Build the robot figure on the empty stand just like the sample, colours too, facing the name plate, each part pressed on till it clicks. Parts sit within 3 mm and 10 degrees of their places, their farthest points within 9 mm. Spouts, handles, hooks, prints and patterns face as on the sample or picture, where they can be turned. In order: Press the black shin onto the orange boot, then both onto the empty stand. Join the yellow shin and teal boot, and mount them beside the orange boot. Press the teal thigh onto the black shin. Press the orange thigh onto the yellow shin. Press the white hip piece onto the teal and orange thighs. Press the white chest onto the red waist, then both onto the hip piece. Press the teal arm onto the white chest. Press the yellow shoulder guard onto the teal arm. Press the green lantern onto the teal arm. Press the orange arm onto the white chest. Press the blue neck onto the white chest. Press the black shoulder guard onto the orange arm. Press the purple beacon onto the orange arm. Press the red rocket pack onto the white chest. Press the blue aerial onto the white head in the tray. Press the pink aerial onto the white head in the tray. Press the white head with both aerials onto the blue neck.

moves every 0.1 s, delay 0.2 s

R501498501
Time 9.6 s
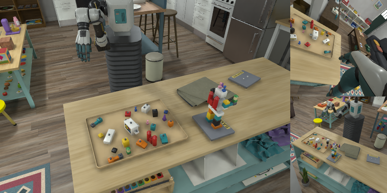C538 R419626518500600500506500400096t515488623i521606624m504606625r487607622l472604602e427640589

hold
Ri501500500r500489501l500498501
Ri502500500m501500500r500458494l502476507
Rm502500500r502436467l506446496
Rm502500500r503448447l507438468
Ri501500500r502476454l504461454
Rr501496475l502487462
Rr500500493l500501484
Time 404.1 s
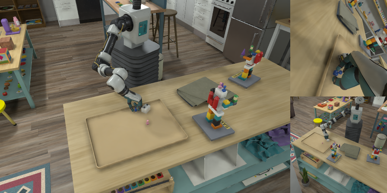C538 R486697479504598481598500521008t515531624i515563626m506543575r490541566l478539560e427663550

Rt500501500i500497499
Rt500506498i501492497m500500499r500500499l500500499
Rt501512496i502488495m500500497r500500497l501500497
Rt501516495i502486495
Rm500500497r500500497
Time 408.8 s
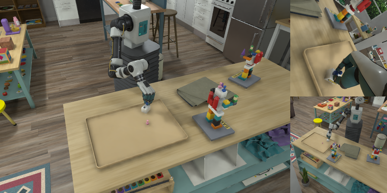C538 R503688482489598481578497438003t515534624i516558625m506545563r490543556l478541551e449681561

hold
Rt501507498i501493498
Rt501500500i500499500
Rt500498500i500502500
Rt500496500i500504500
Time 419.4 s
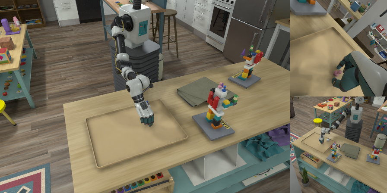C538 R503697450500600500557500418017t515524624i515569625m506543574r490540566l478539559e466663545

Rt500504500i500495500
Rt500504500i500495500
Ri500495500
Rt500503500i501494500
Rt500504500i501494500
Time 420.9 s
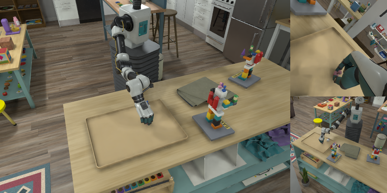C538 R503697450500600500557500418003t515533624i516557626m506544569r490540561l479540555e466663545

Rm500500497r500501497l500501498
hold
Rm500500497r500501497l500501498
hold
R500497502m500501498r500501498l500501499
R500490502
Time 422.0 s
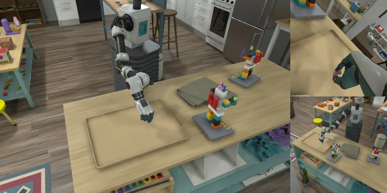C538 R503689451500600500557500418003t515532624i517557626m506545564r490542556l478542551e464661544

R490476546499487499500
R494486550500485500500
R498498545500487501500
R499507535501490502500
R500514521501494501500
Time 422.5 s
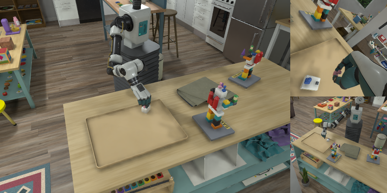C538 R499678469502600497571496430003t516533624i517557626m506545563r489543556l478542551e445668549

R500515509
R500509502
R500502501
hold
hold
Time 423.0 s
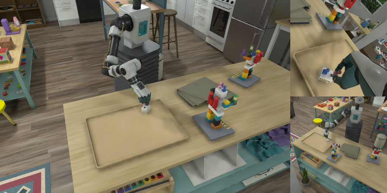C538 R499683476501600498576497435003t516533624i517557626m506545563r489543556l478542551e441671552

R500501502499499499500t503514496
R500504502497499498500
R500506502
R500505501
R500504501
R500504501
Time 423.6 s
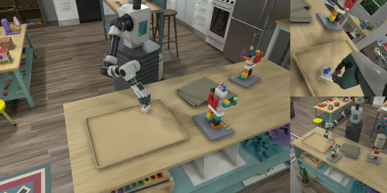C538 R499686476503600495576494436003t517533624i517557626m506545563r489543556l478542551e439672554

R500504501
R500504501
hold
hold
hold
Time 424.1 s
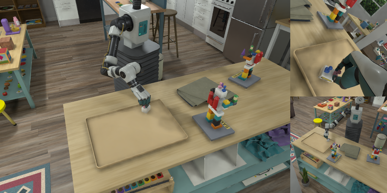C538 R499689476503600495576494436003t517533624i517557626m506545563r489543556l478542551e439672554

Rt501507498i500492497
Rt500499500i500499500
Rt500498500i500502500
Rt500496500i500504500
Rt500496500i500504500
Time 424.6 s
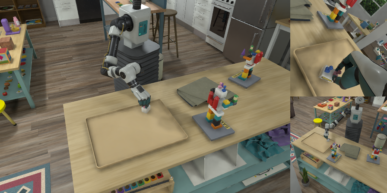C538 R499689476503600495576494436006t517531624i517558626m506545563r489543556l478542551e439672554

hold
Rt499501500i499504500m500500502r500499504l500499501
Ri499503499m500499507l501497503
Rt499502500m500499505r500498507l501497504
Rt499501500i499501500m500498505l501499505
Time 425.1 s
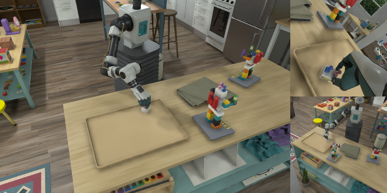C538 R499689476503600495576495436010t516529624i516564626m506544565r490542559l478541552e439672555

Ri499500500m500498504r500499505l500500504
Rm500499504r500500502
R500497502r500500502l500500502
R500494502m500501502
R500492502499500499500
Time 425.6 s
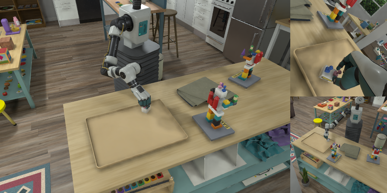C538 R499689476503600495576494436009t515529624i515565625m506542572r490541565l478539558e439672555

R499493502497500497500l501500501
R499495503497500496500m500501501
Rm500501501
R500497502499500499500m500501501
hold
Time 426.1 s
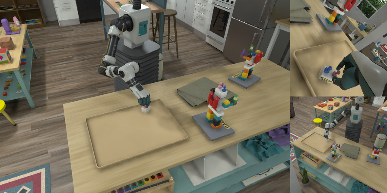C538 R499687476507599492576490436009t515529624i515565625m506543573r490541566l479539559e434672555

hold
Rt499505500i500495500
hold
Rt500505500i501495500
R501499501t501505500i501494500
Rt500505500
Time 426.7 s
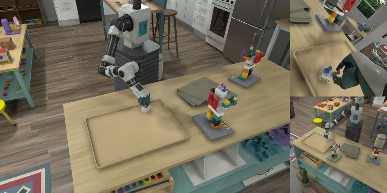C538 R499686476507599492576489436004t515533624i515561626m506544574r490541566l479539559e434672555

R501498502t500499500
Rt501505498i501495498
R500499501t501507497i501493497m500500497r500500498l500500498
R500502501t501509497i501492497r500500497
R500505502t501508498m500500497l500500497
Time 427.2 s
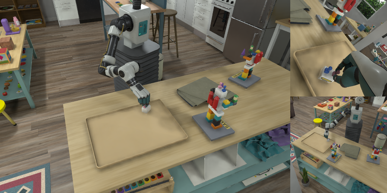C538 R499687476507599492576489436000t515536624i516556625m506544574r490541566l479539559e435672555

R500508502m500500497r500500497
R500511502m500500497l501501498
R500512501r500501498
R500513501
hold
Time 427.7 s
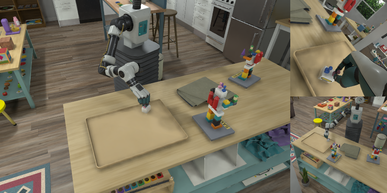C538 R499687476508599490576488436000t514537624i516556625m507544569r490541562l479540556e434672556

hold
R500508501
R500504501
R500502501
R500500501
R500499501
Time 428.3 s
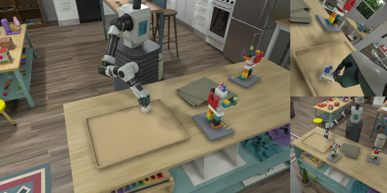C538 R499687476508599491576489436000t514537624i516556625m507544568r490541561l479540555e434672555

R500498501t501508498i501492498m500500499r500500498l500500499
Rt501509497i501491497m500500498l500500498
Rt502510497i502490497m500500497r500501497
Rt502511497i502489496l500501498
Rt501512496i502488495m500501498r500501498
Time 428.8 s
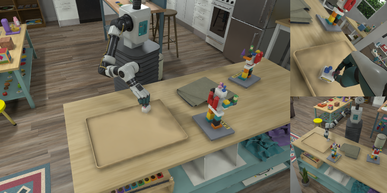C538 R499687476507599492576489436000t515538624i516555625m507544567r490541560l479540554e435672555

Ri502487495m500501498r500501498l500501498
Rt501506498i501493498m500500499r500500499l500500499
Rt500499500i501500500m500499501r500500501l500499501
Rt500497500i500502500
Rt500495500i499504500
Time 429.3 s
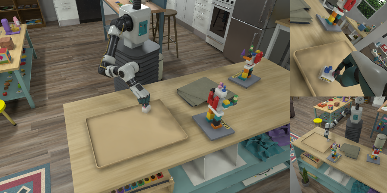C538 R499687476507599492576489436000t515539624i516555625m507544565r490542557l478541552e434672555

Rt500488501i498511500m500500502r500500502l500500502
Rt500486501i498513500m500498504l501499504
Rt500488501i499510500m500498504
R501498502t500496500i500503500m500499504r500500502l501499504
Rt500501500
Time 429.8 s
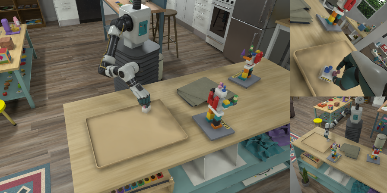C538 R499687476507599492576489436014t515526624i515568625m507542569r490542560l479539556e434672555

Rm500500502r500500502
R500498501i500499500m500500502r500500502l500500502
hold
R500494501m499501502r500500502l500500501
R500487501
R500480501r500499501
R500474502m500501501r500499501
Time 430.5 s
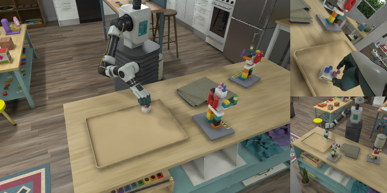C538 R499686476507599492576489436014t515527624i515568625m506542573r490542564l479539560e434671555

R500474502
R501476501r500499501
R500484501
hold
hold
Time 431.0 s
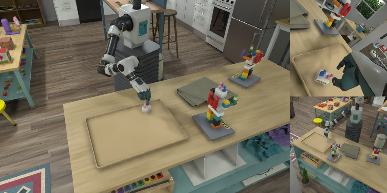C538 R499675476507599492576489436014t515527624i515568626m506543574r490541565l479539560e435668551

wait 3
Rt500499500i500501500m500500501
Rt500491502i501511502m499501512
Rt500477502i501523502m499511532
Rt500467500i504531500m498539547
Rt501470497i507526497m500560538
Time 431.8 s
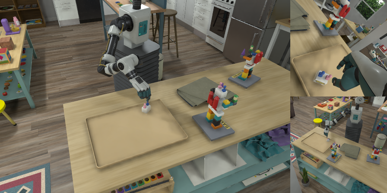C538 R499675476507599492576489436022t515522625i516574627m506543581r490540566l479539560e435667551

Ri506516496m501546519
Ri505507498m502529503
Rm501511499
Ri501503499
R501497502500499501500t500511501i500489500m500488500
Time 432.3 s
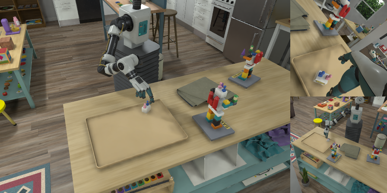C538 R499675476507599492576489436096t515488623i523603625m506602626r490540566l479539560e435667551

R503496503502498502500i500489500m500487500
R505495505503497503500t500514501i500489500m500488500
R506495507504495504500t500512500i500490499m500488500
R506499507504494505500t500512500i500488500m500488500
R505506506504495504500t500504500i500499500m500496500
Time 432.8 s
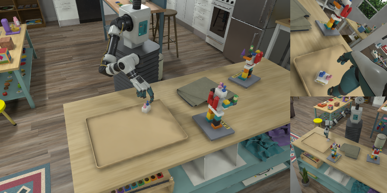C538 R500674477504600495578493438075t516501625i524591625m506592625r490540566l479539560e440667550

R504512505503497502500t500506500i500498500m500498500l500500499
R501513503i500496500m500496500l501500500
R500510502i500495500m500495500
Rt499500500i500499500m500499500
Rt500506500i500498500m500498500r500500499l500500499
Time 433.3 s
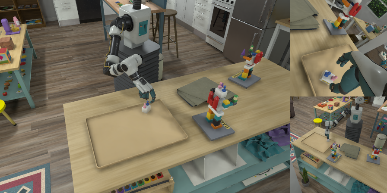C538 R502679479500600500582500443055t515512625i523582625m506582625r490540566l479539559e443669550

Rt500502500m500499500r500500501l499500500
Rt500504500i500497500m500497500r500500499
R500499501t500499500i500499500m500499500r500500501l500500501
R500505501
R499513501499499501500m500501500
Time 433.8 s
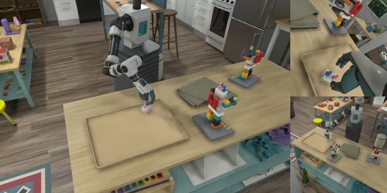C538 R502679479500600500582500443048t515516625i523579625m506579625r490540566l478539559e443669550

R499522501
R500527501500499500500
R500524501
R500518501
R500509501
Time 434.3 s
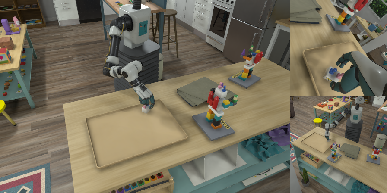C538 R502691479500600500583500444049t515515625i523579625m506579625r490540566l479539560e442673554

hold
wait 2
Rt500505500i500495500m500495500
hold
Rt500505500i500495500m500495500
Rt500504500i500495500m500495500
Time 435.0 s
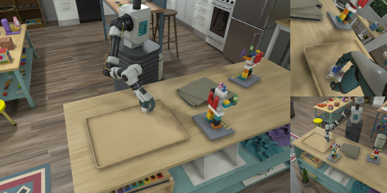C538 R502693479500600500583500444045t515516625i523577625m506577625r490540566l479539560e442674555

Rt500504500i500495500m500495500
Rt500504500i500495500m500495500
Rt500505500i500495500m500495500
Rt500502500i500499500m500499500
Rt500510498i500496499m500496499r500500498l500500498
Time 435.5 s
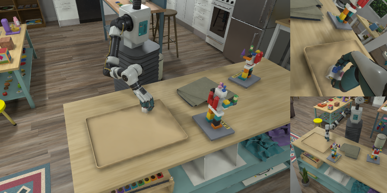C538 R502693479500600500583500444033t515521625i524569626m506570626r490540566l479539560e442674555

Rt501519495i499492498m500493497r500500497l501500497
Rt502524493i499489497m500490496
Rm500489496r500500497l501501497
Rt502523493i498487496m499487495r500500497
Rm499487496l500500498
Rr500500497l500500498
